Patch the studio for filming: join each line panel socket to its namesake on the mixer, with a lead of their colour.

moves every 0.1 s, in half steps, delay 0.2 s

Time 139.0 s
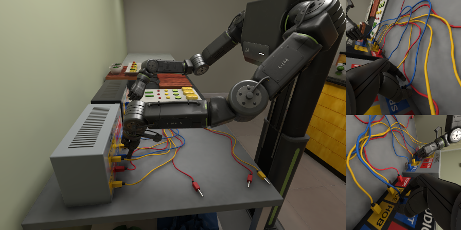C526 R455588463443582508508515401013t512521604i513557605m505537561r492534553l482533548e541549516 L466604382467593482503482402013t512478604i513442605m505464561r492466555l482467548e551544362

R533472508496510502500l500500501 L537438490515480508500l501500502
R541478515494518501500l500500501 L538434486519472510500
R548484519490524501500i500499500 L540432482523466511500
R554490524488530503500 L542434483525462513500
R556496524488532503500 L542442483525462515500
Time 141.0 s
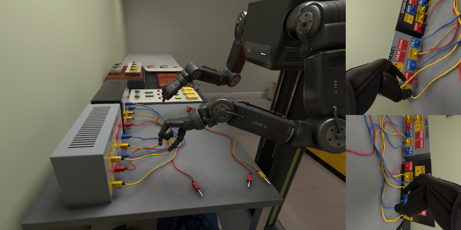C526 R497590481457582538433499426012t512522604i513556605m505537562r492534555l482533549e590568522 L499585369458584467585524454011t513477604i513444605m505464562r492466556l483467550e608565358

R557526527502536498500 L540534482493452487500e513522584
R558526525500536498500 L540534484494454485500e509514565
R560526525500538498500e559496476 L542534485495454487500e507508547
R559526527500538500500e554492484 L540534484495454487500e502504532
R557526527502538500500e549490489 L540534482495454487500e498504522
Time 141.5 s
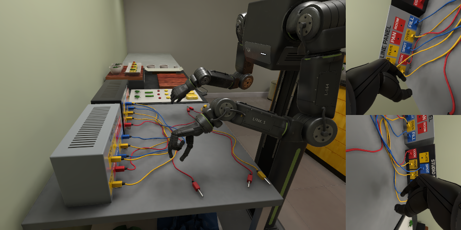C526 R509595487469582548416499446012t512522604i513556605m505537562r492534555l482533549e605569514 L508592365478585453597516484011t513477604i513444605m505464562r492466556l483467550e613570375

R557526527500536500500e545490493 L538534482493454487500e492502515
R557526527500536500500e538490500 L538532480493454487500e490504517
R554524524500534500500e534490500 L538532480493454487500e487504527
R550522524500532500500e528490501 L536530482495456487500
R540518519500526498500e520492500 L532526485495462489500
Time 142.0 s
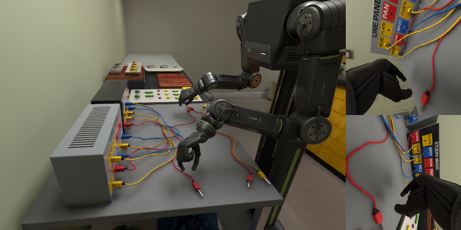C526 R521601492482582554405499470012t512522604i513556605m505537562r492534555l482533549e615567512 L517599360503584447598507516011t513477604i513444605m505464562r492466556l483467550e613571380

R529512513500520500500 L525520489497472492500e489504541
R519508508 L517512492499482494500e492502533
R509504505500506500500
L504502498
R502500500
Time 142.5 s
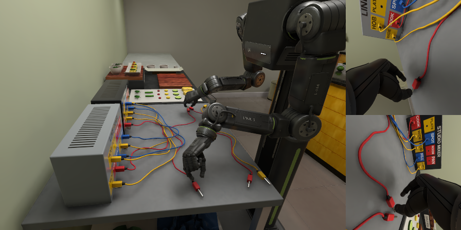C526 R528604496491582556401499485012t512522604i513556605m505537562r492534555l482533549e620566512 L523604358520583447593501538011t513477604i513444605m505464562r492466556l483467550e610572388

hold
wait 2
R500508504502504500500 L498508500498500500500
R497518508502508498500 L494518499
R497528508 L492528499498500498500
R499530506500506500500 L494532497
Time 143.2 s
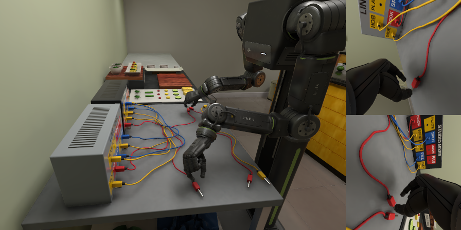C526 R528604496492582556401499486012t512522604i513556605m505537562r492534555l482533549e620566512 L523604357521582447592501538011t513477604i513444605m505464562r492466556l483467550e610572389

R502528502 L498530500
R502522500 L500524500
R502514500500500500500
L502506500
hold
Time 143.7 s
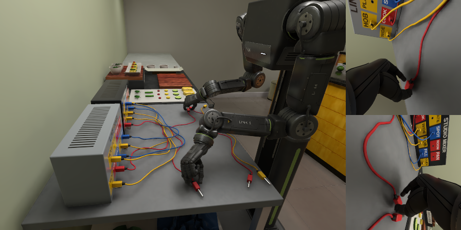C526 R528610497494582557400500490012t512522604i513556605m505537562r492534555l482533549e619566510 L521610357522582447592500538011t513477604i513444605m505464562r492466556l483467550e609572389

Rt500503500i500497500l501499501 Lt500498500i500501500
Rt500505500i500495500 Lt500496500i500503500
R502500500i500495500 L500500500
Rt501505500i501495500 Lt500496500i500504500
Rt501504500i501494500 Lt500497500i500504500
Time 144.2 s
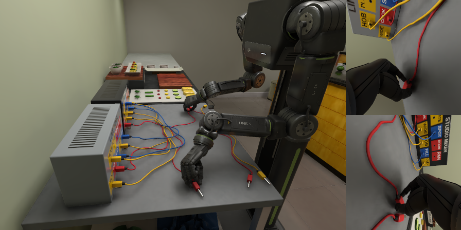C526 R528611497494582557400500490007t512525604i513553605m505537562r492534555l482533550e619566510 L522611357522582447592500538008t513475604i513445605m505464562r492466556l483467550e609572389

Rt500501500i500498500 L502500500t500496500
Rt501506498i501493497m500500499l500500499 Lt500498500
Rt501513496i502487495m500500497r500500497l500500498 Lt501495498i501505498m500500499r500500499
Rt502517494i503484493 Lt501490496i502511496m500500498r500500497l500500498
Rm500500497l501500498 Lt502485494i503515494m500500497
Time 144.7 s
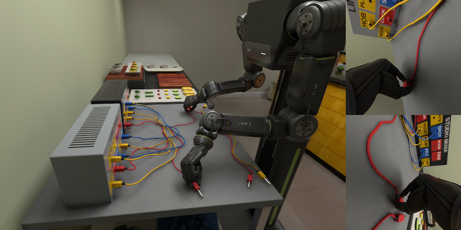C526 R528611497494582557400500490003t513527605i513550605m505537562r492534555l482532550e619566510 L521611357522582447592500538003t513472605i513448605m505464562r492466556l483467550e609572389

Rt502517494i503484494m500500497r500500498l501501498 Lm500500497
R500500500r500500498 Lm500500497r500500498l500500498
Rm500500497r500500498l500500498 Lm500500497r500500498
Lr500500498l500500498
Rm500500498r500500498l500500498 Lm500500497r500500498l500500498
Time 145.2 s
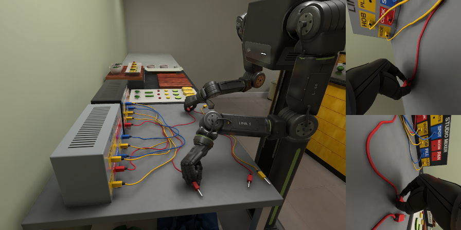C526 R528611497494582557400500490002t513528604i514549605m506537557r492534551l483533547e619566510 L522611357522582447592500538001t513471603i514449605m505464558r492466552l482467547e609572389

Rm500500498r500500498
Lm500500497r499500498l500499498
hold
Rm500501498r500501499l500501499 Lm500499498r500499498l500499498
L500500500
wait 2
R502494500t503516494r499501499l500501499 L500494500500502500500r499499499l500499499
R502486500500498500500 L500484500500504500500
R500472500502492498500 L500468500500512500500
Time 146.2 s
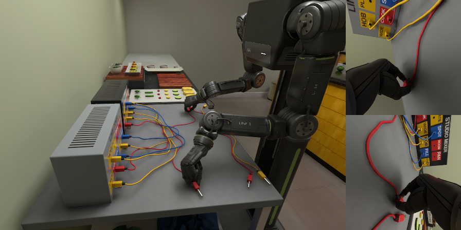C526 R528611497494582557400500490003t512528604i514549605m506538553r492535548l482534544e619566510 L521611357522582447592500538002t513471604i514449605m505463553r492465548l482466543e608572389

R498460500502484498500 L500456502498520500500
R490452499504474496500 L495448508498530498500
R480448500504466496500 L486446517498540498500
R462448500505460494500 L473446525500546498500
R446450500503458492500 L462448534500550500500
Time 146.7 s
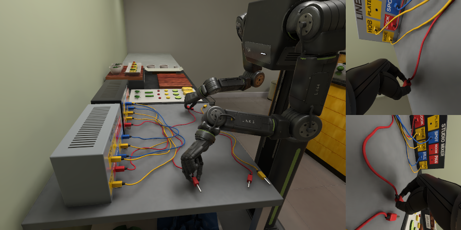C526 R527606497491581558402501483002t513529604i515550606m506538553r491536547l482535543e619566513 L521605357517581444596500529002t513471603i514449605m505463553r491464547l482465542e611572386

R434452499503458492500 L456450537502550500500
R430454498503456492500 L451450539502550500500
R430454498503456492500 L451450539502550500500t503487496r500499500
R432454500503456492500 L453450539502550502500
R432454500503456492500 L454448537502552502500
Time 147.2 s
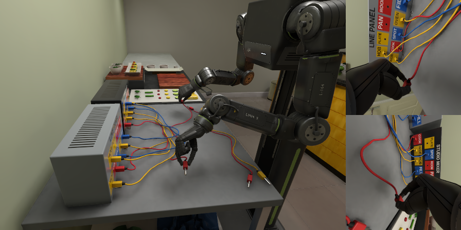C526 R516595497478580555411507455002t513529604i515550606m506538553r491536547l482535543e607565525 L513594364498581442600499495002t513471603i514449605m505463553r491464547l482465542e609571377

R432454500503456494500 L454450537502552502500
R430454500503456494500 L454454537500550500500
R430456500503456494500 L452462537498550500500
R430464500505456494500 L452474537498550498500
R428472500505456494500 L450484537496550496500
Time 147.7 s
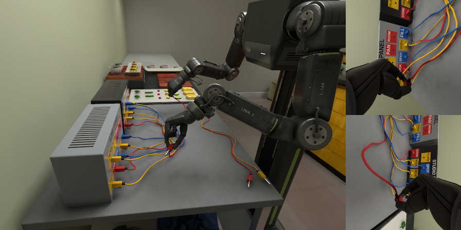C526 R501586496466580549430513430002t513529604i515550606m506538553r491536547l482535543e589561536 L502584372477581447591500460002t514471604i514449605m505463553r491464547l482465542e601568366

R426484500506456497500 L451492539494550495500
R424490500506456499500 L451496539494550495500
R423496501506456499500 L450498537494550495500
R425498502508456499500 L450498537494548495500
R423498501508456499500 L450498537492548495500
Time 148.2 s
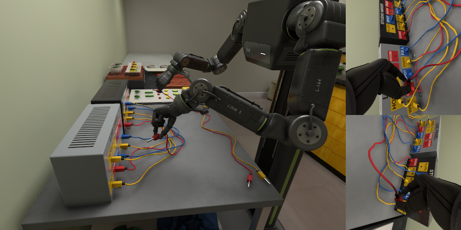C526 R485581496455580540456519412002t513529604i515550606m506538553r491536547l482535543e572553542 L491581380462580455571495430002t514471604i514449605m505463553r491464547l482465542e590564358

R424498500508456501500t504515494 L450500537492548495500
R428504500506456499500 L450502533494550495500
R434510499506458499500 L451508529494550495500
R442520498506460499500 L454518519496548496500
R452528497506464499500t500515495 L459528509496544496500
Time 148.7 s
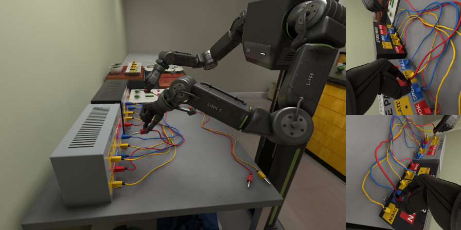C526 R468582496445578528485524404002t515529604i515550606m506538553r491536547l482535543e558547541 L479581388451580466543488410002t514471604i514449605m505463553r491464547l482465542e576557355

R466528498504470498500 L468530500498536498500
R480522498504478498500 L478524498500526500500
R492512499
L498504500500506500500
L502500500500502500500
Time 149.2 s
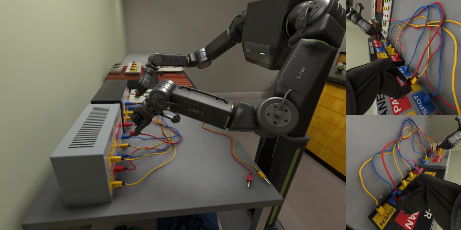C526 R458587495441579517509528404003t515528604i514550606m506538553r491536547l482535543e548544536 L471586391445581479515485402002t514471604i514449605m505463553r491464547l482465542e566552355

hold
hold
hold
R500496498500498500500 L500498498500502500500
R496494498500492498500 L498498496500506500500
R492492497500488498500 L495498493500508500500
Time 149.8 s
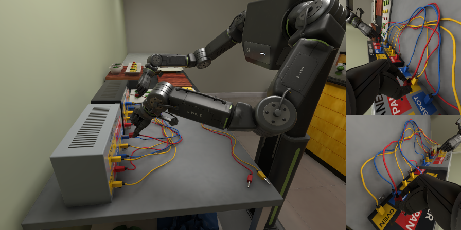C526 R457588495440579517511529405003t515528604i514550606m506538553r491536547l482535543e548544535 L470587391444581481512485402002t514471604i514449605m505463553r491464547l482465542e566552355

R490492499500486498500 L493498493
R490492499500488498500 L491498495500504500500
R490496499t499515495i502483493 L490498497
R490498499 L490498499
R490498499 L492498499
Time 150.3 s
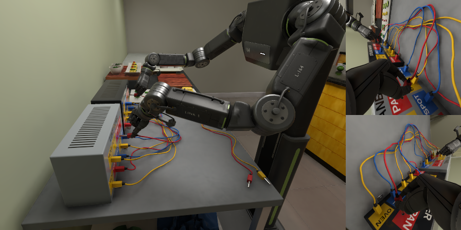C526 R455587494440579512519529406003t515528604i514550606m506538553r491536547l482535543e545543533 L468587390444581483508485401002t514471604i514449605m505463553r491464547l482465542e564550355

R490498497 L492498499
R492498497 L492498497t500486495
R494498497
hold
R500498498 L500498500
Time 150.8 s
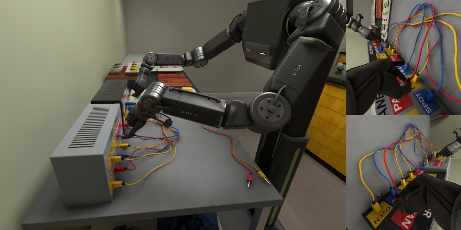C526 R453587494441580512520529406003t515528604i516550606m506538553r491536547l482535543e543542531 L466587390444581484508485401002t515471604i514449605m505463553r491464547l482465542e562550356

hold
hold
hold
R496498500t500522491i502477489 L498498498t502480491i503520491
R492498499t501525489i503475486 L492498497t502477490i503522490
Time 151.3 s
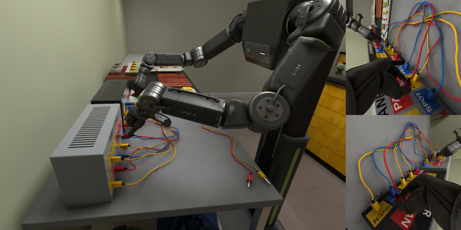C526 R452587494441580512520529406003t515528604i516550606m506538553r491536547l482535543e542542531 L466587390444581483508485401002t514471604i514449605m505463553r491464547l482465542e562549357

R488498499i503474486 L486498496t502477489i504523489
R484498498t501525489i505474487 L484498496
R480498498 L480498496
R476498497i505475487 L476500495t501478490i504524489
R474498497 L474500497
